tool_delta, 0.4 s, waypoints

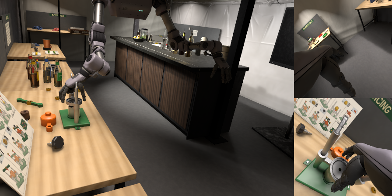R -336 432 1030, -1 100 0, -90 -1 -44, 92, tips 15 -7 124, 25 100 125, 5 100 125, -11 41 64, -27 37 58. L 508 316 1360, 0 100 0, -45 0 89, 96, tips 15 12 123, 26 -105 124, 5 -106 125, -16 -106 122, -40 -102 103. Base. Camera 548, 4 35 94, 99 -11 0

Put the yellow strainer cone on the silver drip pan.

R505473469500500500499t500501500i500500500m500500500r500499502l500501501 L500500500 B500500500
